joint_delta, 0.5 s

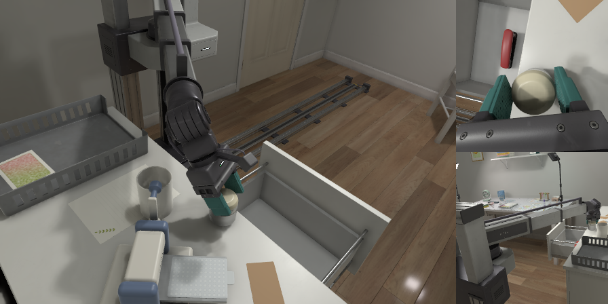R joints 32 198 185 26 -72 -57, 801 -377 297, 48 19 -86, 37 -93 0, 58. Torso joints 581. Camera 1090 -709 778, -52 57 -63, 69 72 8

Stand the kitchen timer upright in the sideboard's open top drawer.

R499501501502496497495 T520
